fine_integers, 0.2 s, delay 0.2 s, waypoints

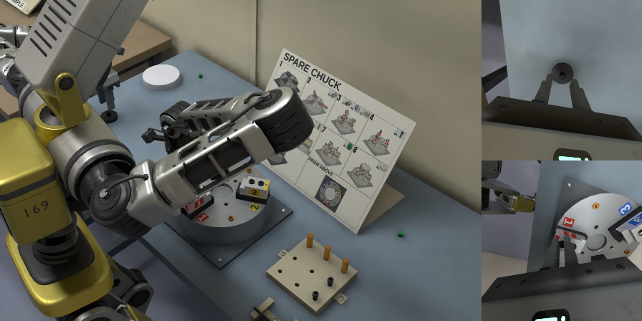R 241 -73 141, 0 1 -100, 77 64 1, 10. L 272 455 57, 0 0 -100, 16 -99 0, 34. Base. Camera -145 -853 1032, 41 61 -68, 82 -57 -1
24075,-7270,14107,13327,28448,135,1038,27204,45508,5747,-31267,-2570,51,3387,0,0,0

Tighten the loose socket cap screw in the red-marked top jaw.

23796,-7718,14148,1841,31396,96,1938,27268,45432,5824,-31352,-2436,67,3387,-10,-4,-5
